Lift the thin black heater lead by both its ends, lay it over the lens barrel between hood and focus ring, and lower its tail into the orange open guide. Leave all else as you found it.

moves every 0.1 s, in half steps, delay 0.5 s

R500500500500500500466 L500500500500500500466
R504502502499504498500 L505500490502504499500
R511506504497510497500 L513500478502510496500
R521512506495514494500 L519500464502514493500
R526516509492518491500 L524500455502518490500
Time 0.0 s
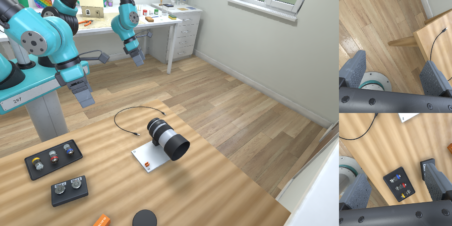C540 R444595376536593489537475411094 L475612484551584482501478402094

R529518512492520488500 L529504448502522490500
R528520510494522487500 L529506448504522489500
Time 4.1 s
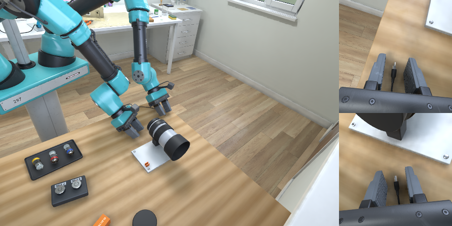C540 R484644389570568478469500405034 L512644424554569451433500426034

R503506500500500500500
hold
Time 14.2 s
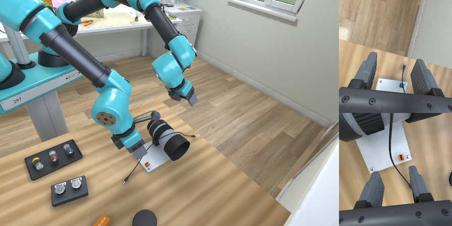C540 R489628355539592507552484416045 L531613411554581524569474432060

hold
hold
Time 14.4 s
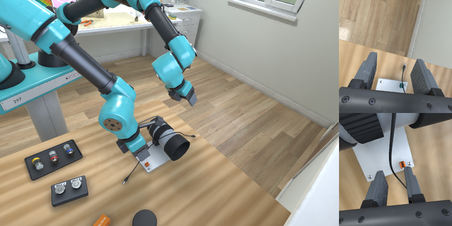C540 R492635356538592507553484416030 L531613411554581524569474432060

R500498500500500500470
hold
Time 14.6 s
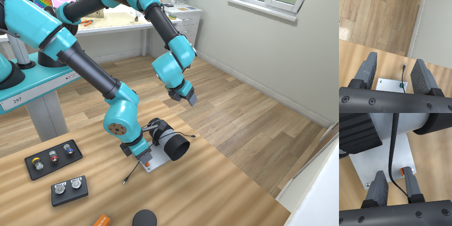C540 R494639357538592507553484416030 L531613411554581524569474432060

R500500500
hold
hold
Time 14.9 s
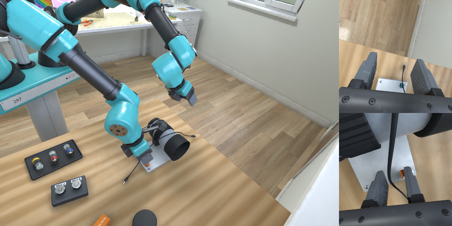C540 R495640356538592507553484416030 L531613411554581524569474432060

hold
hold
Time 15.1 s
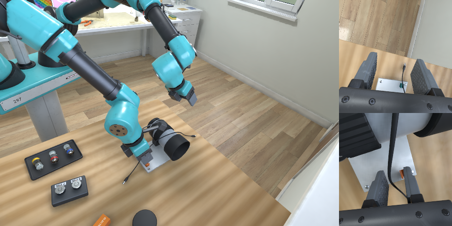C540 R495639356538592507553484416024 L531613411554581524569474432060

hold
hold
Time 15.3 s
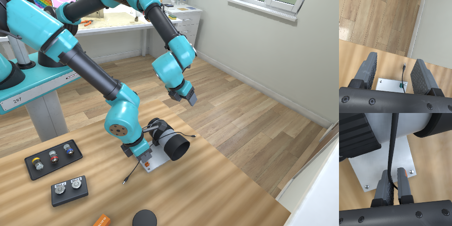C540 R495640356538592507553484416006 L531613411554581524569474432060

hold
hold
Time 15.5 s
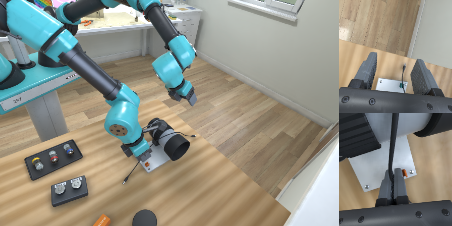C540 R495640356538592507553484416002 L531613411554581524569474432060

hold
hold
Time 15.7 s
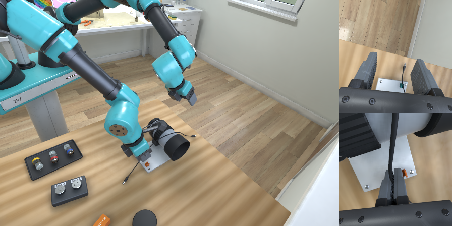C540 R495640356538592507553484416002 L531613411554581524569474432060

hold
hold
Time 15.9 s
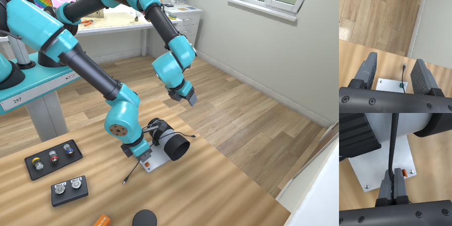C540 R495640356538592507553484416002 L531613411554581524569474432060

R513496494506502489500
R526492488514506480500
